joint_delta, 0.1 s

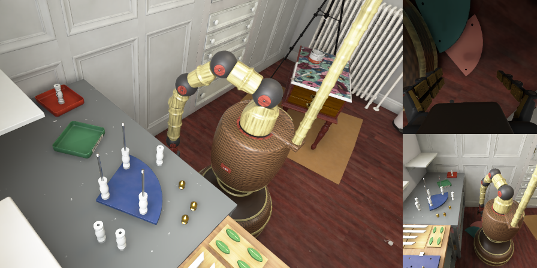R joints 70 73 53 53 -26 1 -75, 170 -389 168, -1 0 -100, 52 -85 -1, 132. Torso joints 30. Base. Camera 994 368 1628, -59 -41 -70, -67 73 14

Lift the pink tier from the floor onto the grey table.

R509591475426451501460500 B500500500
